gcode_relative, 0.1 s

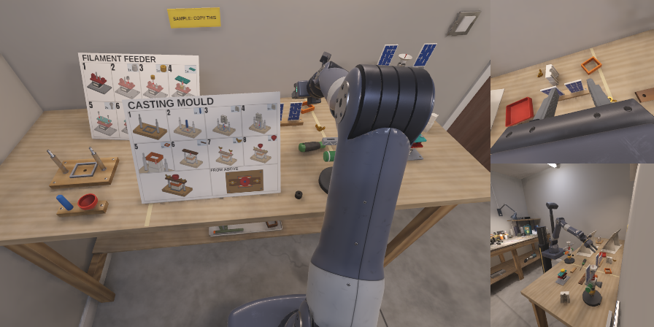R 748 -122 1061, 76 2 -65, 3 -100 1, 58. Base. Head -5 47. Camera 21 146 1510, 68 -6 -73, -9 -100 0

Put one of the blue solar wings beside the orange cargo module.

G91 G1 X5.4 Y0.5 Z-8.9 A0.1 B0.2 C-0.2 S57.8
